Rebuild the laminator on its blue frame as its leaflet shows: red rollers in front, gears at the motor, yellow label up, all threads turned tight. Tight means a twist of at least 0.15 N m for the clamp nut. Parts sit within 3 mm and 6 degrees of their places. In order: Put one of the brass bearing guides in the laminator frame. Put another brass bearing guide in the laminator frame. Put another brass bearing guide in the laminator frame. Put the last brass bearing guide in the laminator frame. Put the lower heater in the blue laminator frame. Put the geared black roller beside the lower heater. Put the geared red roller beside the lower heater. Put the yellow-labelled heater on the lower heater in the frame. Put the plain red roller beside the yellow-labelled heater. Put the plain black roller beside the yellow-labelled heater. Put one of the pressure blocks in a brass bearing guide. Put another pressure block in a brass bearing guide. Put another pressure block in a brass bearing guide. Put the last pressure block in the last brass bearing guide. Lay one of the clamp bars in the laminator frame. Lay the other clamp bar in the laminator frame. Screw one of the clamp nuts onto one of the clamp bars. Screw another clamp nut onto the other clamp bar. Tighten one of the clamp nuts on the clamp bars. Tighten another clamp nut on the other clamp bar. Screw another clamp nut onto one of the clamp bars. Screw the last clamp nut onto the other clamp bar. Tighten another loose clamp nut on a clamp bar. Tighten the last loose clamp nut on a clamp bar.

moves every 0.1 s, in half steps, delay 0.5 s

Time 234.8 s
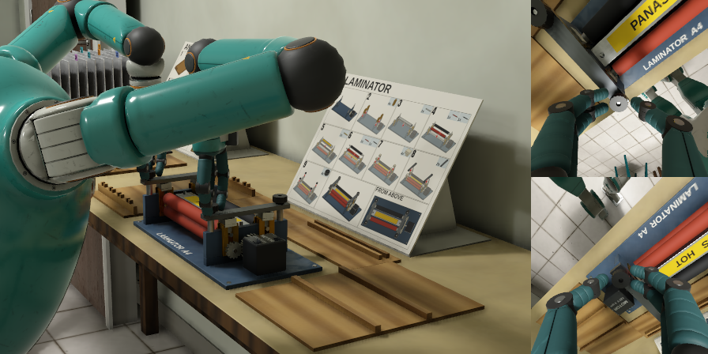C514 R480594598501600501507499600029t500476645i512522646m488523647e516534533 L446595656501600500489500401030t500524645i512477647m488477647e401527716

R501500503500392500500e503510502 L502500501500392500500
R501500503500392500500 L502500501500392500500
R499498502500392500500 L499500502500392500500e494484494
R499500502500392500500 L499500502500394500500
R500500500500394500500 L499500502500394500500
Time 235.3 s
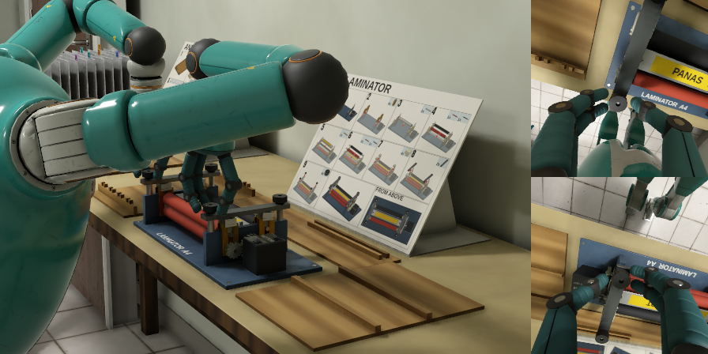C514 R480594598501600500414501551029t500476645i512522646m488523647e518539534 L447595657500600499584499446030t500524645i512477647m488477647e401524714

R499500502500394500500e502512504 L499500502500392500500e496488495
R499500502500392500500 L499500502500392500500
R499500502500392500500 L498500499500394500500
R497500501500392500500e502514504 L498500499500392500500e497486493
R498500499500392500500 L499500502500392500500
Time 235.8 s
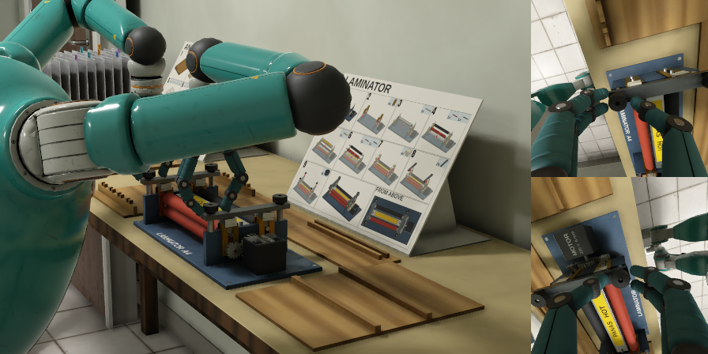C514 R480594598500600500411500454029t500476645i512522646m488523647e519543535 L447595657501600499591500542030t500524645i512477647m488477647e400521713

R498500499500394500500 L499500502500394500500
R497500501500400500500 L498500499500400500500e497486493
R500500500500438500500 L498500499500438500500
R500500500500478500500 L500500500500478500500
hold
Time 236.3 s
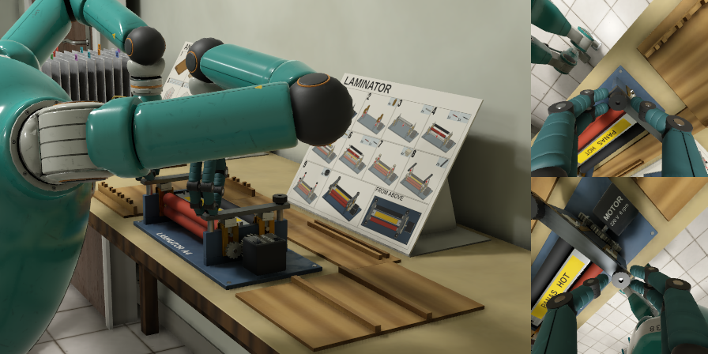C514 R480594599500600500482500402029t500476645i512522646m488523647e519546536 L446595657501600500522500597030t500524645i512477647m488477647e399518712

hold
R500500500500504500500t500504500i500497500m500495499 L500500500500504500500t500496500i500504500m500504500
R501500498500508500500t500510500i500491500 L500500500500508500500t500492500i500507500m500507500
R501500498500512500500t500507500i500494500m500495500 L500500500500512500500t500494499i500505499m500505499
R500500500500518500500i500496500m500496500 L500500500500518500500t500498500i500503500m500502500
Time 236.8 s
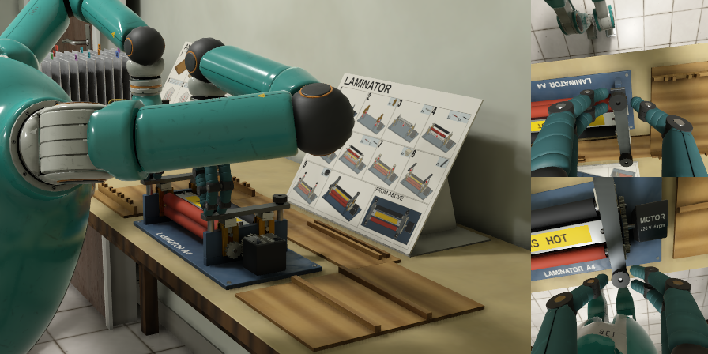C514 R480594599500600500539500408029t500476645i512522646m488523647e520549537 L446595657500600500465501594030t500524645i512477647m488477647e398515711

R502500501500536500500t500499500i500496500m500496500e499486494 L500500500500536500500i500501500m500505500
R503500499500558500500i500500501m500495500 L502500501500558500500i500500501m500504500
R501500498500580500500t500508497i500495498m500495498 L502500501500580500500i500501500m500502500
R500500500500596500500t500516494i500492497m500491497 L500500500500596500500t500490496i500508497m500505497e502508504
R502500501500602500500i500491496 L500500500500602500500t500482492i500515494m500511495
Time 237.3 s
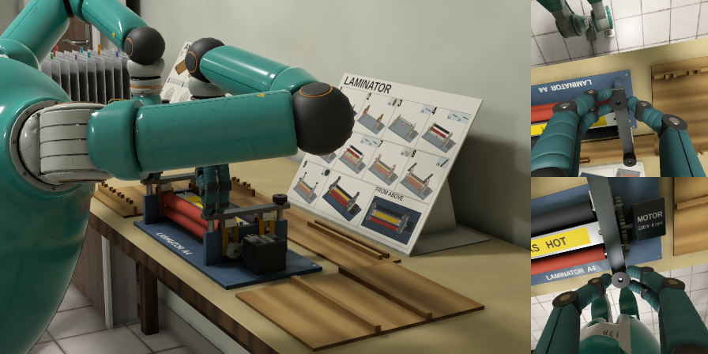C514 R480594599500600500532500405018t500482646i512517646m488518646e520549537 L446596657500600499472501596019t500518645i512482646m488482646e398516711

R501500498500604500500 L500500500500604500500t500480491i500517493m500515494
R501500498500604500500t500515494i500490496m500491496 L498500499500604500500t500481491i500517493m500515494e502510504
R501500498500604500500t500515493m500490496 L498498499500604500500t500481491i500517493m500516493
R501500498500606500500i500489496m500489496e495480492 L500498500502604501500
R499500497500606500500i500490496 L500498500500604500500i500516494m500515494
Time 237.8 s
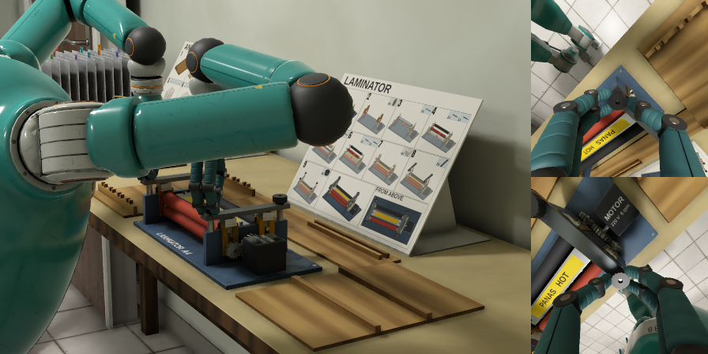C514 R480594599500600500465500406014t500483645i512515646m488515646e519545536 L447596657501600499539500592015t500517644i512482646m488485646e399518712

R498500499500604500500t500514494 L500498500501604498500e501506503
R500500500500604500500 L499498502501606498500
R500500500500604500500 L499498502500606500500
R500500500500604500500e496482495 L499498502500604500500e501508503
R500500500500604500500 L501498503501604498500t500482492i500515494m500514494
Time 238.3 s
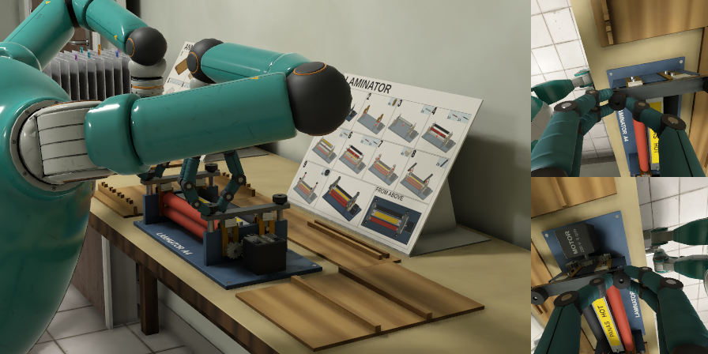C514 R480595598500600500403500477013t500484645i512515646m488516646e518542535 L447596657500600499598500520013t500515644i512484646m488486645e400521713

R500500500500604500500 L501498503501604498500
R500500500500604500500 L501498503500604500500e501510503
R500500500500604500500t500510496i500493497m500493497 L501498503500604500500
R500500500500606500500t500511496i500491497m500492497e494480499 L501498503500604500500t500482492i500514495m500513495
R500500500500606500500t500513494i500490496m500491496 L503498502501604498500
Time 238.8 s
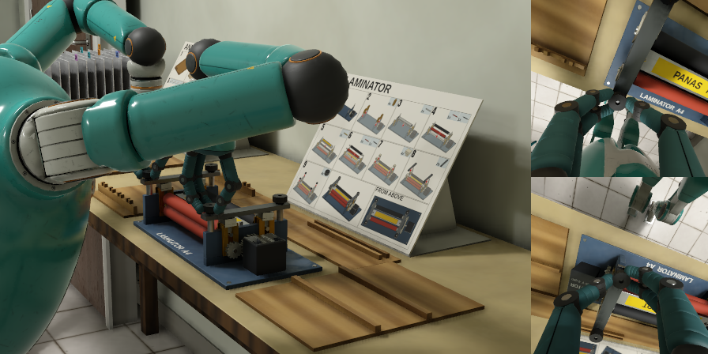C514 R480595598501600500433500574013t500484645i512515646m488516646e517537533 L446596656500600499563499423013t500516644i512484646m488486645e401524715

R502500501500604500500t500515493i500488495m500489495 L503498502501604498500e501506503
R502500501500604500500 L503498502500604500500
R502498501500604500500t500516493m500489496 L503498502500604500500
R503498499500604500500t500517493i500487495m500488496e495482497 L503498502500604500500e498508503
R503500499500604500500 L503498502500604500500t500483493i500513495m500512495
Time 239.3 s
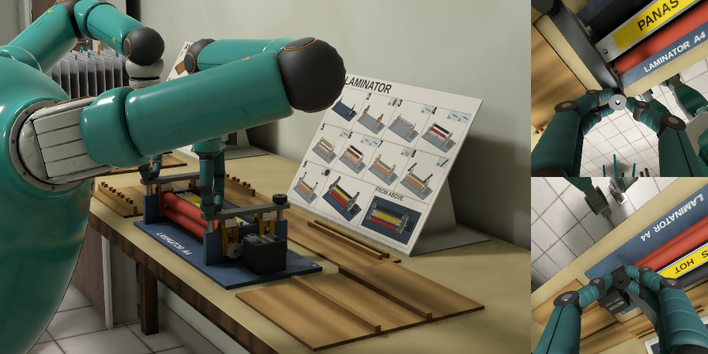C514 R479595598501600500516499599014t500484645i512515646m488516646e516534533 L446596656500600499481499402013t500516644i512484646m488486646e401527716

R503500499500604500500 L504498500500604500500
R503498499500606500500 L504500500498604499500e502510501
R503500499500606500500m500489496 L503500499498604499500
R503500499500604500500e492480497 L503498499501604498500
R504498498500596500500t500516493i500489496 L503498499501598498500
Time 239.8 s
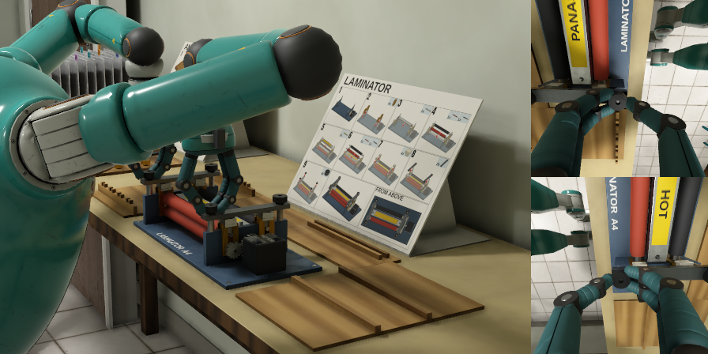C514 R479595598500600500590499543013t500484645i512515646m488515646e515530533 L445596657500600499408500461013t500516644i512484646m488486646e401530717

R502500497500562500500 L503498499500562500500t500484493i500512495m500511496e502504501
R502500497t500516493m500490496 L501500498500522500500
R502498497498504499500 Lt500489496i500508497m500507498
Ri500490496 Lt500488495i500509497m500507497
Rt500515493 Lt500486494i500510496m500509496
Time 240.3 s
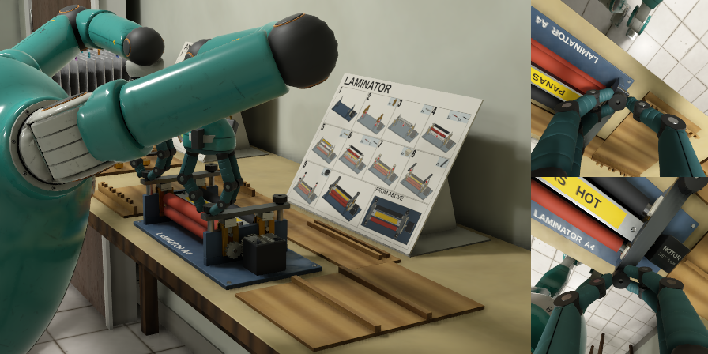C514 R479595599500600501582500442013t500484645i512514646m488515646e513525533 L446596657501600499421501561013t500516645i512484646m488487646e402534718

R501500498500500500500 Lt500488495i500509497m500508497
hold
hold
hold
R500500500500500500500
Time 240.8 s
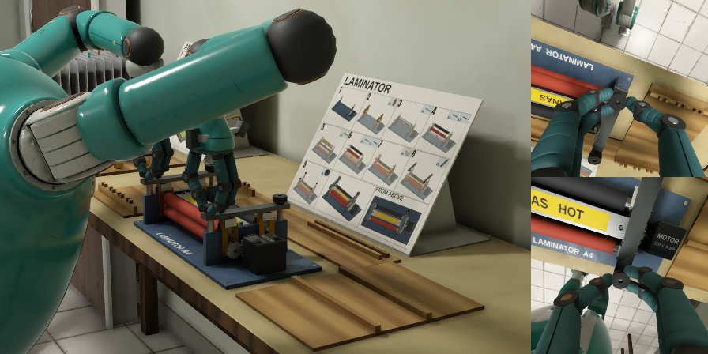C514 R479595599500600501575500434013t500484645i512514646m488515646e513525533 L446596657501600499427501569014t500516645i512484646m488486646e402534718

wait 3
R501500498t500514494m500490496 Lt500489495i500508497
R501500498500496500500t500507497i500495498m500495498 L501498498500496500500t500495498i500504499m500504499
R502498497500488500500t500499500i500501500m500501500 L501498498500492500500t500501500i500499500m500499500
R502498497500476500500t500499500i500502500m500502500 L501500498500480500500t500501500i500498500m500498500
R499500497500462500500t500498500i500503500m500503500 L499500497500462500500t500502500i500497500m500497500
R499500497500434500500t500498499i500504500m500504500 L499500497500432500500t500503500i500496500m500496500
R499500497500406500500t500496499i500505500m500505500 L498500499500406500500t500505500i500495500m500494500e497488498
R501500498500396500500t500495500i500505501m500504501 L500500500500396500500t500505500
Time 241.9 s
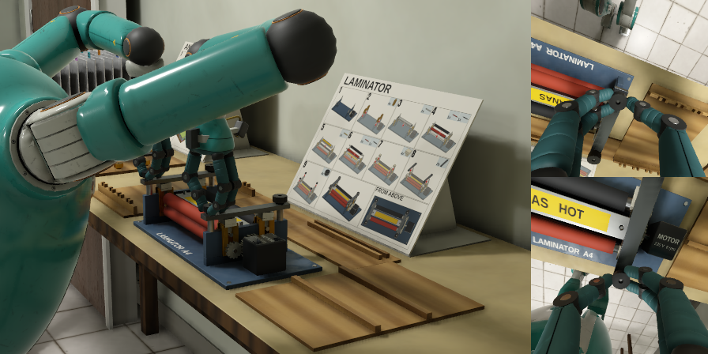C514 R479595599500600501577500436015t500483645i512515646m488515646e513525533 L446596657501600500425501566015t500517645i512484646m488486646e402534718

R500500500500392500500m500503501e503510502 L501498498500394500500t500503500m500496500
R500500500500392500500t500498501 L501500498498392499500
R500500500500392500500m500501500 L500500500498392499500e492486497
R501500498500394500500i500501500m500501500 L500500500500394500500
R501500498500394500500 L501498498500392500500
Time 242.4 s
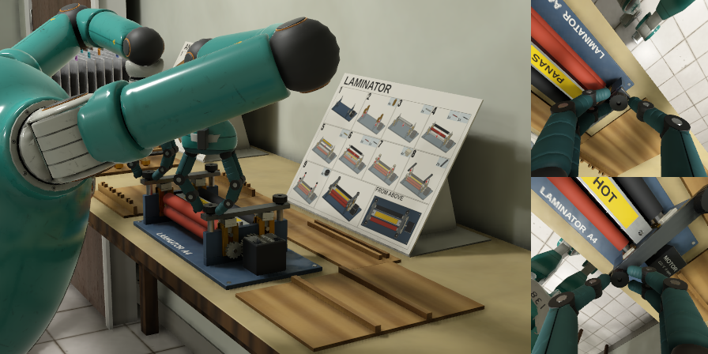C514 R480595598500600500600500499026t500478645i512520646m488521646e514528533 L446596657501600500400501505027t500523645i512478646m488480646e402532717

R501500498500392500500e504510500 L501500498500392500500e499486494
R502500501500392500500 L503500499500394500500
R502500501501392498500 L500500500500394500500
R502500501500394500500 L500500500500392500500e498488496
R500500500500394500500 L502500501500392500500
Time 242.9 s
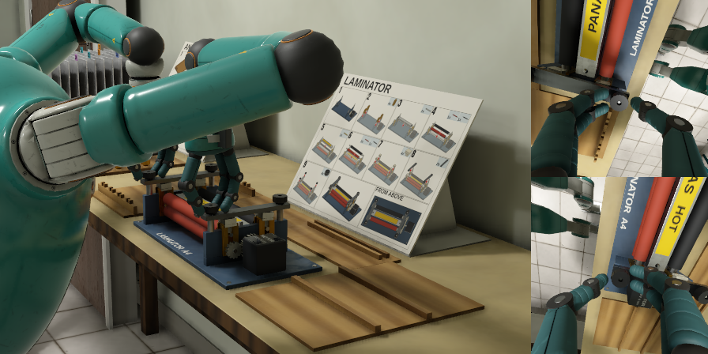C514 R480594598500600500562500578030t500475646i512522647m488522647e515531533 L446596657501600500435500424029t500524645i512477646m488478646e401529716

R500500500500392500500e503512502 L502498501500392500500
R502500501500392500500 L502500501498394499500
R502500501500392500500 L502500501500394500500e496486495
R501500503500392500500e504514505 L500500500500392500500
R499500502501394498500 L500498500500392500500
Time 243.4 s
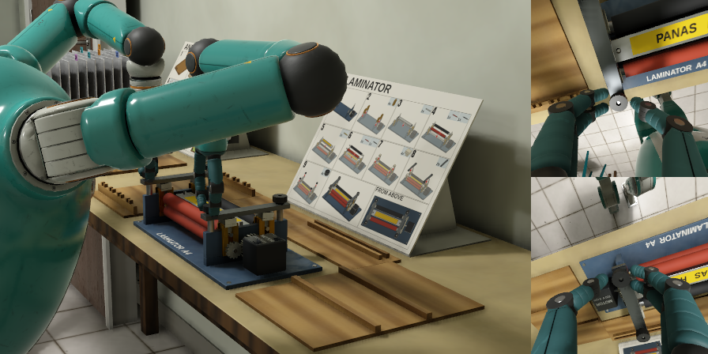C514 R480594598500600500467500594030t500475646i512523647m488523647e517535533 L446596657501600500529500404029t500524645i512477646m488477646e401526715

R499500502501394498500 L501500503500394500500
R500502500498394499500e504514505 L501502503500394500500
R501500503498392499500 L499500502500392500500e494486494
R499498502500392500500 L499498502500392500500
R499498502500394500500 L499498502500394500500
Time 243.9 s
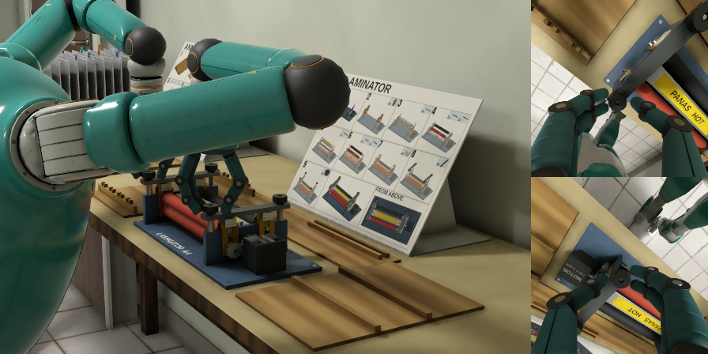C514 R480594598500600501401500512030t500475646i512523647m488523647e518540534 L447595657501600499599499484029t500524645i512477646m488477646e400522714

R499500502500394500500e502512504 L500500500500394500500e496486495
R497502501500392500500 L498500499500392500500
R498500499500392500500 L498500499500392500500
R498500499500392500500 L497500501500394500500
R499500502500400500500e502510504 L499500502500400500500e494486494
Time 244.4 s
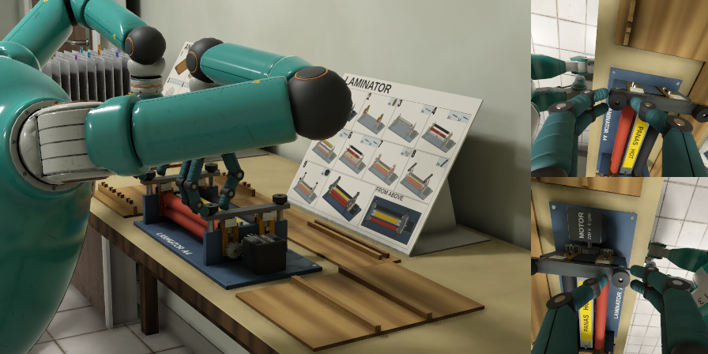C514 R480594598501600500429501429030t500475646i512523647m488523647e519543535 L447595657501600499574500568029t500524645i512477646m488477646e399520713

R500500500500438500500 L500500500500436500500
R500498500500478500500
L500500500
hold
Rt500505500i500495500m500496500 Lt500497500i500504500m500503500
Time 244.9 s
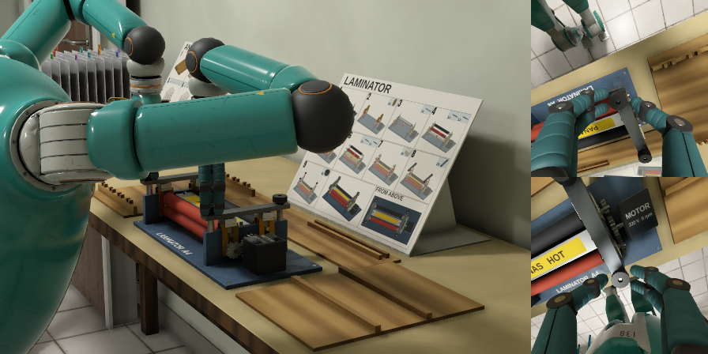C514 R480595599500600500530500405030t500475646i512523647m488523647e520548537 L446595657500600500474501597029t500524645i512477646m488477646e398516711

R498500499500504500500t500510500m500495500 L500500500500504500500t500493500i500507500m500507500
R498500499500508500500t500505500i500495500m500495500 L500500500500506500500t500495499i500504499m500504499
R498502499500512500500t500505500i500494500m500495500 L500500500500510500500t500498500i500502500m500502500
R500502500500518500500t500500499i500495500m500495500 L500500500500518500500t500496500m500504500
R501500498500536500500t500504498i500498499m500498499 L500500500500538500500t500497501i500499500m500503501
R501500498500558500500t500512495i500493497m500494497 L501500498500558500500t500496501m500504501
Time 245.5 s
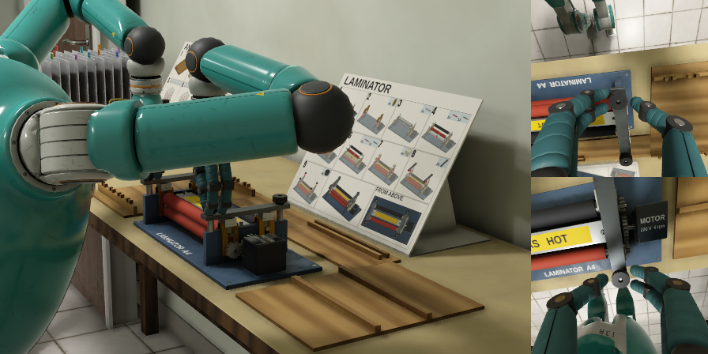C514 R480594599500600500539500408028t500476646i512522647m488522647e519548537 L446595657500600500465501594028t500524645i512478646m488478646e398516711

R500500500500580500500t500518492i500489495m500489495 L501500498500580500500t500497499i500504499m500502499e502506504
R503500499500596500500t500519492i500488495m500489496 L501502498500596500500t500487494i500511497m500508496
R501500498500602500500i500487495m500489496 L501502498500602500500t500480490i500516495m500514494
R501500498500604500500t500518492e497480493 L501500498500604500500t500482491i500513495m500513495e502508504
R502498497500604500500 L501500498500604500500i500513495m500513495
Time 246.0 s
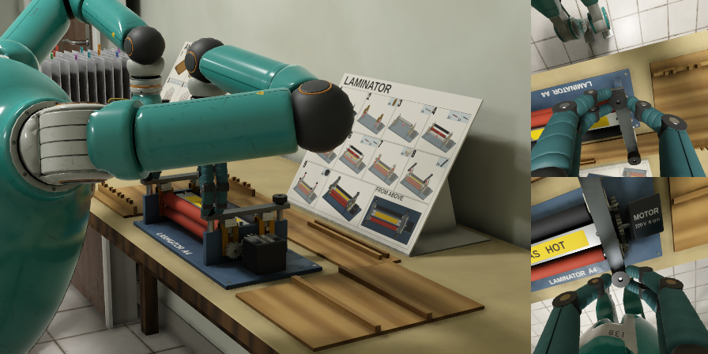C514 R480594599500600500516500401016t500482645i512516647m488516646e519547537 L446595657501600500488500599017t500517646i512481646m488484647e399517712

R500498496500606500500 L501498498500604500500t500485493i500511496m500511496
R499500497500606500500 L501498498500604500500t500483493i500513496m500513496e502508504
R499500497500604500500 L499500497500604500500
R499498497500604500500e496478491 L498500499501606498500t500485494i500511496m500512496
R499500497499604502500 L500500500501606498500t500489496i500508497m500508497
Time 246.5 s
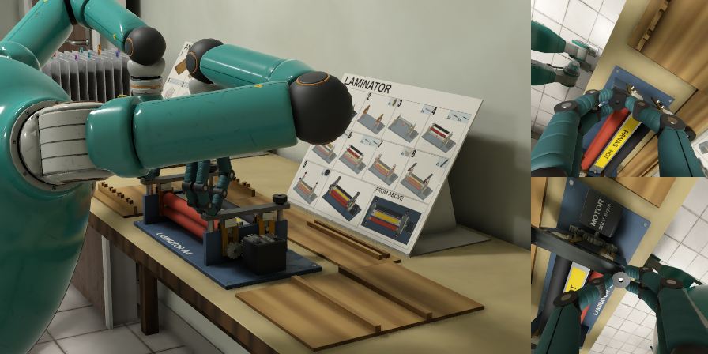C514 R480595599501600500432501427013t500484645i512515646m488514646e519543535 L447595657501600499571500571013t500515645i512484646m488486646e400520713

R498500496500604500500t500517493i500488495 L500500500500604500500t500490496
R498498496500604500500 L500500500500604500500t500488495e504508500
R498500496500604500500 L500500500501604498500t500487494i500509497m500510496
R497500498500604500500 L500500500501604498500t500486494i500510497m500511496
R498500499499604502500e495482497 L500500500500604500500e502510504
